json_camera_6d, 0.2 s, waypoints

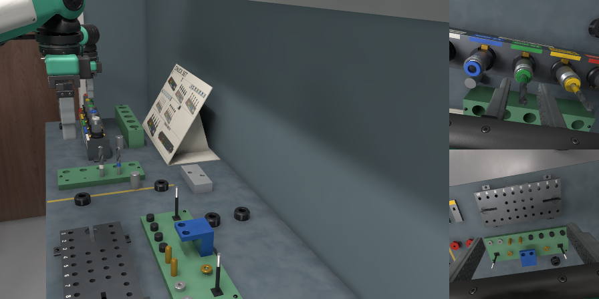R -279 -50 704, -5 92 38, -40 -37 84, 110. L -494 -207 1459, -6 93 37, -38 -37 85, 36. Base. Camera 568, 6 -92 -38
{"right": {"position": [-0.279, -0.050, 0.704], "rotation": [-0.915, 0.107, -0.389, -0.400, -0.365, 0.841], "gripper": 0.110}, "left": {"position": [-0.494, -0.207, 1.459], "rotation": [-0.922, 0.096, -0.375, -0.383, -0.365, 0.848], "gripper": 0.036}, "base": [0.000, 0.000, 0.000]}

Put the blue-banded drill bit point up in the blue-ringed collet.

{"right": {"position": [-0.279, -0.050, 0.704], "rotation": [-0.915, 0.107, -0.389, -0.400, -0.365, 0.841], "gripper": 0.110}, "left": {"position": [-0.492, -0.225, 1.450], "rotation": [-0.922, 0.097, -0.375, -0.383, -0.365, 0.849], "gripper": 0.036}, "base": [0.000, 0.000, 0.000]}
